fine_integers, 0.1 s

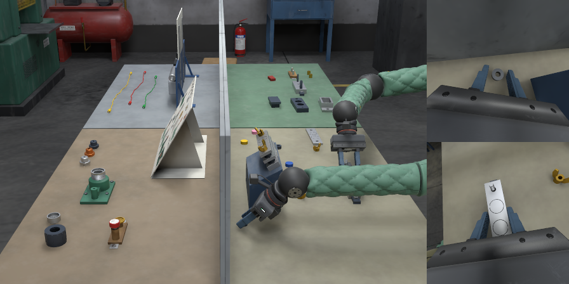R 780 330 945, -4 64 -76, 100 6 -1, 40. L 1132 603 897, 67 -20 -72, -28 -96 0, 40. Camera 1111 2035 1730, 7 -92 -38, -100 -7 -1
78002,33048,94467,-17517,-18601,-6327,3957,113209,60289,89710,27864,-4044,11256,3969

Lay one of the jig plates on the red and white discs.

77952,33031,94078,-17505,-18585,-6344,2366,113225,60319,89720,27868,-4042,11259,3969
